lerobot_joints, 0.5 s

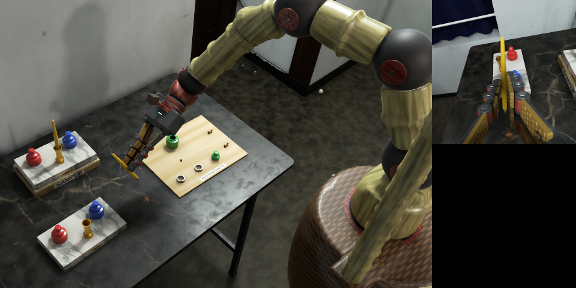R joints -13 27 51 69 72 61 48, 564 359 919, -16 82 -55, 99 9 -15, 10. Torso joints 266. Base. Camera -181 818 1899, 49 -50 -71, -63 -77 11
{"j1.pos": -12.7, "j2.pos": 27.1, "j3.pos": 51.1, "j4.pos": 69.3, "j5.pos": 72.3, "j6.pos": 61.5, "j7.pos": 47.5, "grip.pos": 7, "t1.pos": 265.6, "forward.pos": 0.0, "left.pos": 0.0, "turn_left.pos": 0.0}

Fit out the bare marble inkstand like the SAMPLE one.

{"j1.pos": -19.4, "j2.pos": 50.0, "j3.pos": 41.8, "j4.pos": 49.2, "j5.pos": 71.7, "j6.pos": 85.9, "j7.pos": 42.3, "grip.pos": 5, "t1.pos": 265.6, "forward.pos": 0.0, "left.pos": -0.1, "turn_left.pos": 0.0}
